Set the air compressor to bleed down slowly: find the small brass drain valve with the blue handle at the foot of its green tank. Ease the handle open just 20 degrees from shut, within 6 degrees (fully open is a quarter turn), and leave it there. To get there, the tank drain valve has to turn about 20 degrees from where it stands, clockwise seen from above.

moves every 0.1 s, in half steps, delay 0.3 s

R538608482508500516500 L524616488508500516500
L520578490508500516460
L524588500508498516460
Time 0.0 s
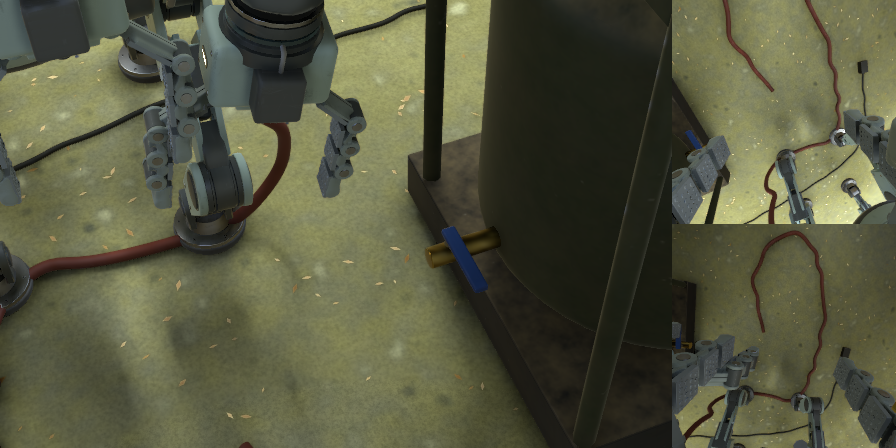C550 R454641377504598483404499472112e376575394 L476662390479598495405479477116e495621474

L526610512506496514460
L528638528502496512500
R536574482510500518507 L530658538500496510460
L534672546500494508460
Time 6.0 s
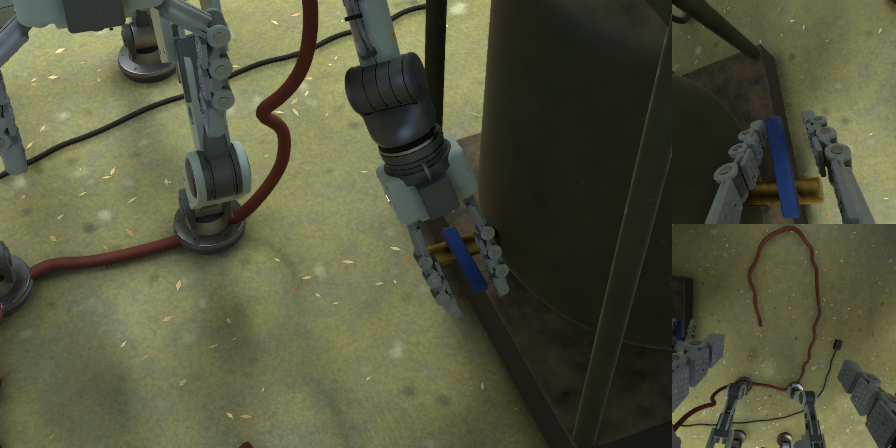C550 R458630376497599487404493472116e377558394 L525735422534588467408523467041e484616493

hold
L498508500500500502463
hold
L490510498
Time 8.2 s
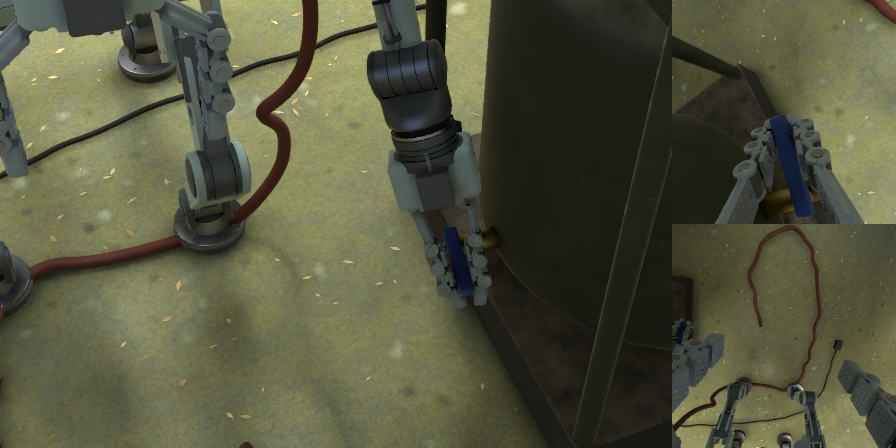C550 R458631376497599487404493472116e377559394 L523735422523588459403523497016e492613496

hold
hold
L470510498500514500500
L468510498500518500500
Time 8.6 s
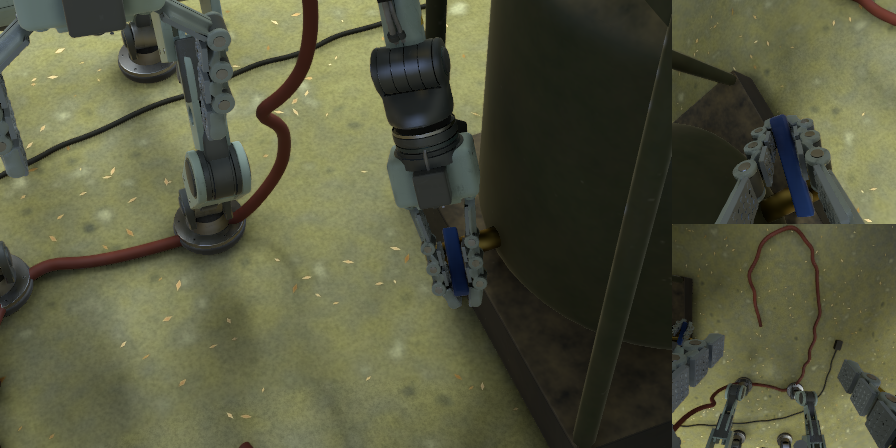C550 R458631376497599487404493472116e377559394 L522735422520588457403523502016e494612496

L468510498500520500500
L468510500500520500500
L470510500
hold
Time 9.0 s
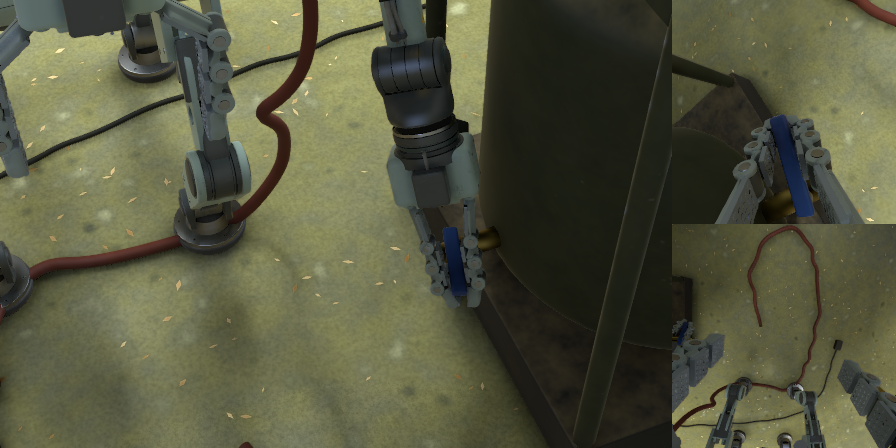C550 R458631376497599487404493472116e377559394 L522735422519588457403523505016e495612495

hold
L482510498500494500524
L488510498500480500500
L490510500500484500500
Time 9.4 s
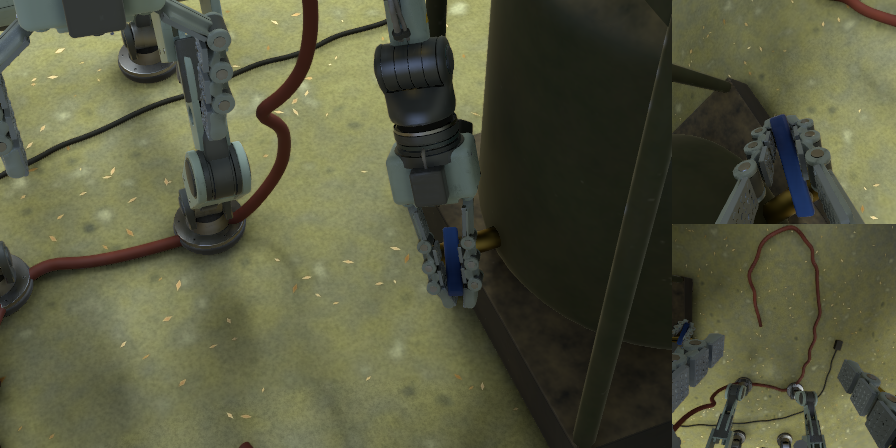C550 R458631376497599487404493472116e377559394 L521735421517588456403523510016e496611495

L494508500
L498494508
L492480514
L488462522
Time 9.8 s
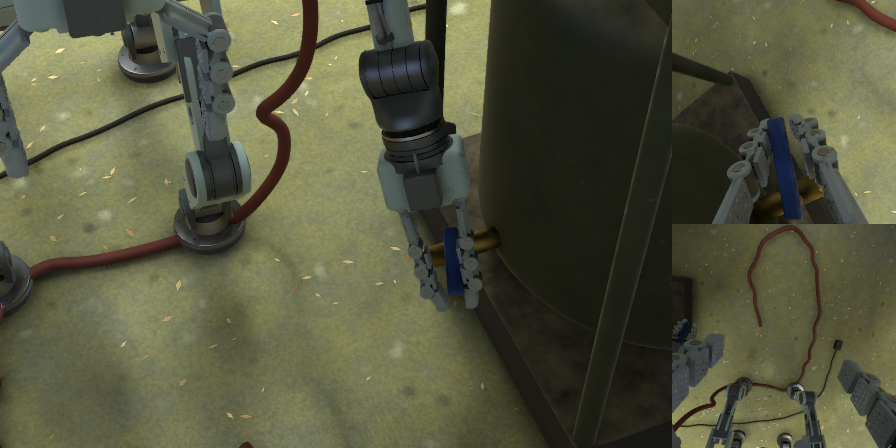C550 R458631376497599487404493472116e377559394 L520736421521588457403523500029e491614497

L482446528
L478438532
L476438530
L478450522
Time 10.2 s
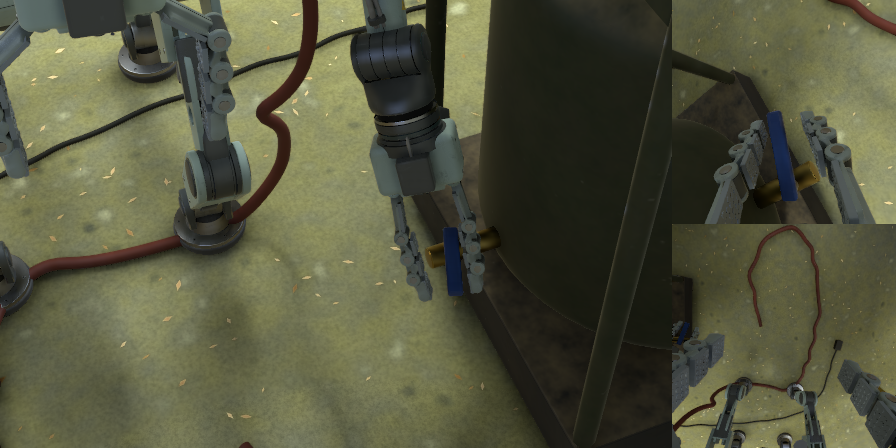C550 R458631376497599487404493472116e377559394 L518730424522588458403524500041e494614507

L484468516e518484532
L492486508e514488514
Le504496504
hold
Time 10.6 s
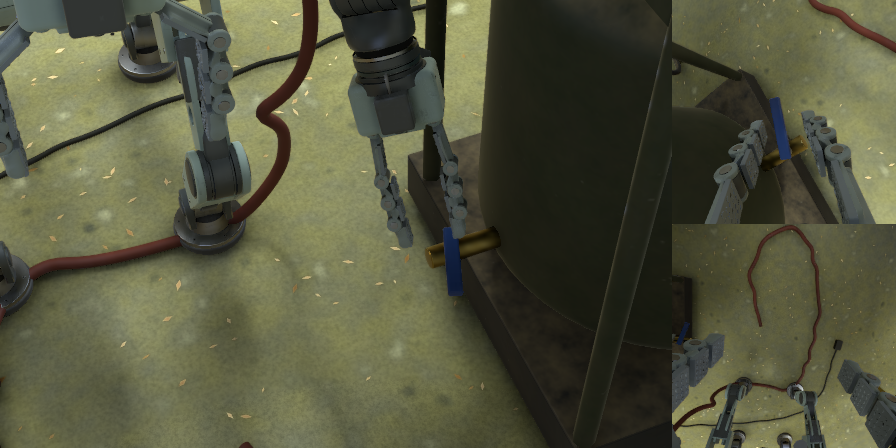C550 R458631376497599487404493472116e377559394 L513716430522588458403524500041e498610524

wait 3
L500506500
L500508500
L500508500
hold
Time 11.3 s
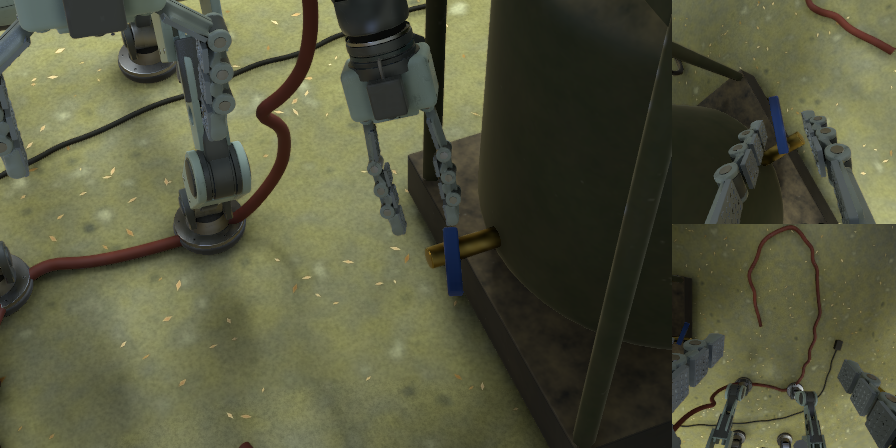C550 R458631376497599487404493472116e377559394 L512714431521588457403524500041e500609526

hold
R500504498 L500502502
R500494498e500488500 L500492502e500488500
R502478498e500472500 L500478500e498472498
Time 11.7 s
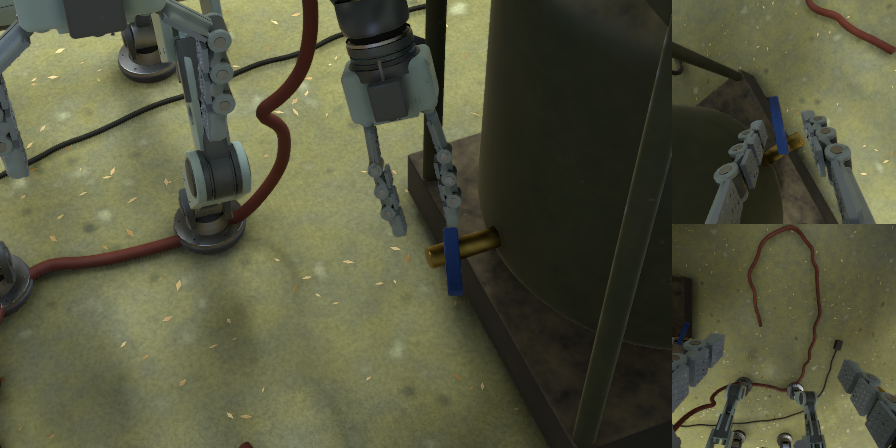C550 R458631376497599487404493472116e377559394 L512715431521588457403524500041e500609525

R502468498e502464500 L500468500e498464498
R500472500e502470500 L500472500e498470498
R500488500 L500488500e498484498
Le498496498
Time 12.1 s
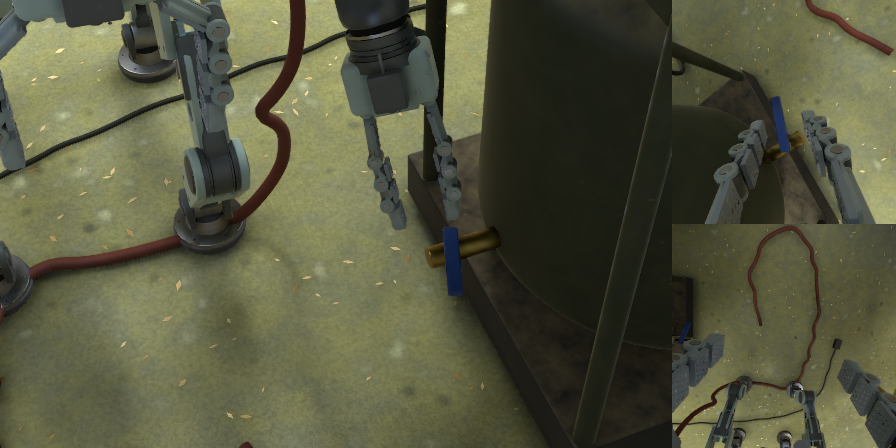C550 R459628375496599487404493472116e377556394 L512711431521588458403523500041e500606525

hold
hold
hold
hold
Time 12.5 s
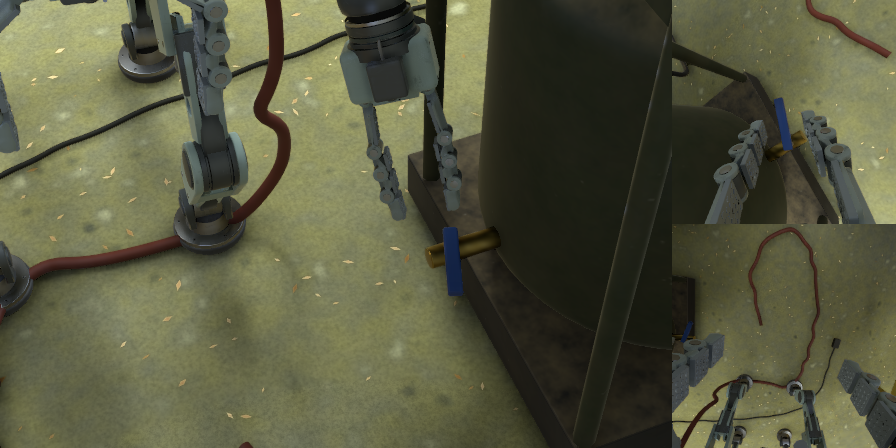C550 R459625375497599487404493472116e377552394 L512708431521588458403523500041e500602525

hold
hold
hold
hold
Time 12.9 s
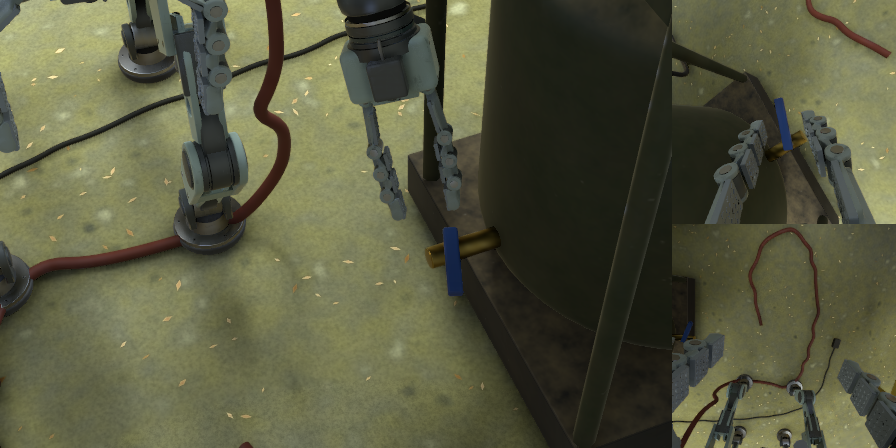C550 R459625375497599487404493472116e377552394 L512708431521588458403524500041e500602525

hold
hold
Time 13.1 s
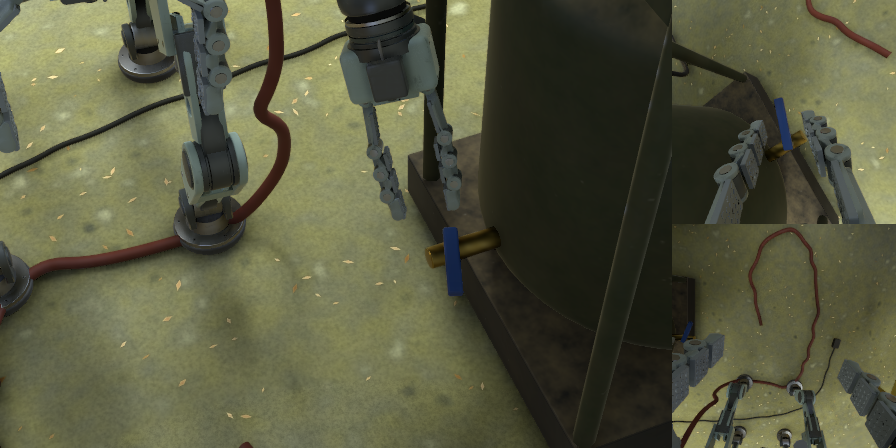C550 R459625375497599487404493472116e377552394 L512708431521588458403523500041e499602525

L500500500
done
